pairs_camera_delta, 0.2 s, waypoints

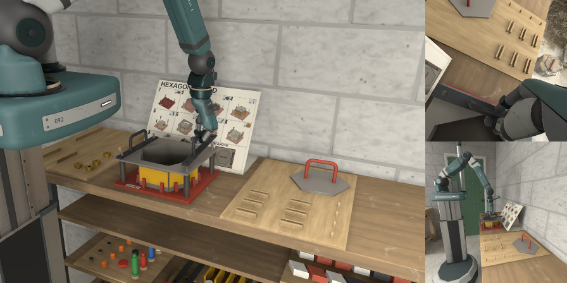R -51 -16 1131, -46 59 66, 57 77 -30, 0, tips 13 54 120, 22 52 124, 3 51 123. Base. Camera 553, 3 -94 -35

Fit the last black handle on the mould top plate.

position x=-1 y=+2 z=+1 grip=+1 thumb thumb_x=+5 thumb_y=+26 thumb_z=-17 index index_x=-3 index_y=-22 index_z=-11 middle middle_x=+2 middle_y=-10 middle_z=-6 | base forward=+0 left=+0 turn_left=+0.0
